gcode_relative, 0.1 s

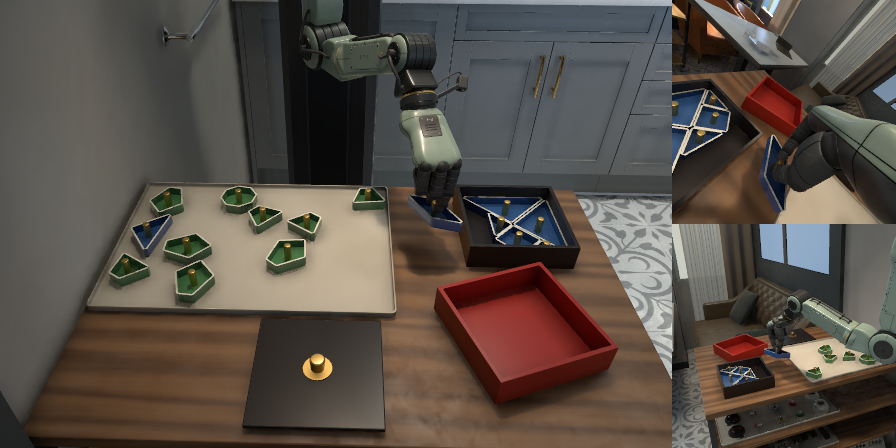R 498 291 106, 6 2 -100, 93 36 7, 0, tips 19 42 149, 22 69 150, 8 54 76, -13 51 67. Camera 1348 238 707, -78 -12 -62, -15 99 0

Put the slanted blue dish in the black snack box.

G91 G1 X-10.5 Y14.0 Z1.1 A-0.1 B-0.1 C-4.3 S0.0
